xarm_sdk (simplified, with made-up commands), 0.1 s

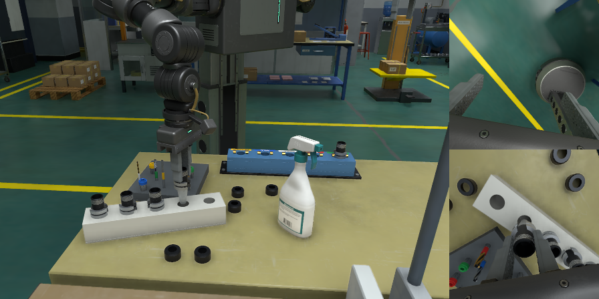R 485 -568 134, 0 0 -100, 45 -89 0, 27. L 376 509 441, 0 0 -100, 0 -100 0, 110. Base. Camera 1115 -931 503, -73 56 -39, 61 79 0
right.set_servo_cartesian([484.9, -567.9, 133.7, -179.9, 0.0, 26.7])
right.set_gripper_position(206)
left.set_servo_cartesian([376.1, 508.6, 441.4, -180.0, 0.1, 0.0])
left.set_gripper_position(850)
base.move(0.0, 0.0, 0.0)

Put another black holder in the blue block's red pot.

right.set_servo_cartesian([486.0, -537.1, 170.5, -179.9, 0.0, 27.7])
right.set_gripper_position(129)
left.set_servo_cartesian([375.4, 509.7, 441.0, -180.1, 0.0, 0.0])
